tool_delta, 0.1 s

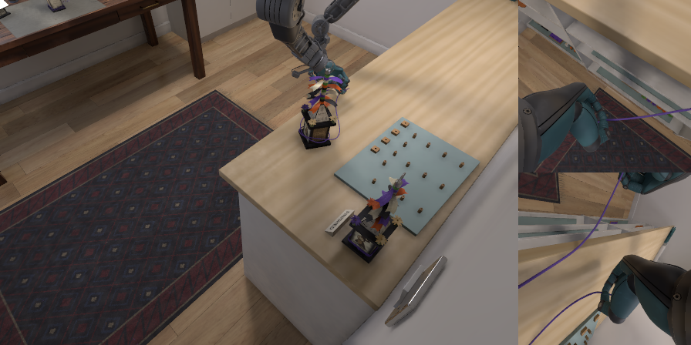R 327 765 975, 58 40 -70, 55 45 71, 0, tips 18 39 106, 20 49 107, 7 45 63, -11 43 56. L 244 872 1203, -49 76 -42, -77 -61 -20, 0, tips 17 -39 105, 20 -48 107, 7 -45 63, -10 -43 56. Base. Camera 1612, 1 79 62, 100 -1 0

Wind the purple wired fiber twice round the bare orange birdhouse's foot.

R510493488494498498500t501508496i502492494m500500500r500500500 L502498497497501502500t501492496i501507495r500500500 B500500500
